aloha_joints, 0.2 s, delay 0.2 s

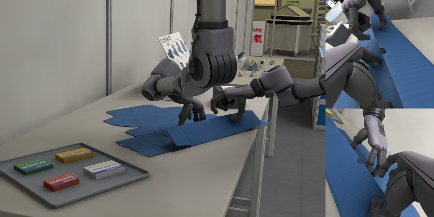R joints -19 5 85 -106 45 87, 348 -98 864, 23 28 -93, 60 71 37, 27, tips 16 18 108, 24 76 110, 5 44 74, -11 40 66, -27 37 59. L joints -5 -6 80 -146 68 92, 358 20 835, 2 -2 -100, -25 97 -3, 96, tips 15 10 123, 26 -102 125, 5 -102 125, -16 -102 122, -39 -99 104. Torso joints 616. Base. Camera -779 799 1242, 84 -49 -24, -50 -87 3
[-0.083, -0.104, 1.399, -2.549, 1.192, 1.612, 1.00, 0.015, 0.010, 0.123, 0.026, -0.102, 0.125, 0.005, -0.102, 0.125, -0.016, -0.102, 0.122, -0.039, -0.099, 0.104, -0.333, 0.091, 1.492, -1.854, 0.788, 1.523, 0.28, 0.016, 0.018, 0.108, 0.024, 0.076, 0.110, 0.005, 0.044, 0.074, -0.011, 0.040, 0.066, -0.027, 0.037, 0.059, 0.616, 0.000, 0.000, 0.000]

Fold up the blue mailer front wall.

[-0.083, -0.101, 1.362, -2.565, 1.184, 1.599, 0.86, 0.015, 0.004, 0.124, 0.026, -0.102, 0.126, 0.005, -0.091, 0.128, -0.016, -0.102, 0.122, -0.039, -0.099, 0.104, -0.394, 0.200, 1.765, -2.050, 0.821, 1.920, 0.25, 0.012, 0.021, 0.109, 0.024, 0.076, 0.109, 0.005, 0.044, 0.074, -0.011, 0.040, 0.066, -0.027, 0.037, 0.059, 0.615, 0.000, 0.000, 0.000]
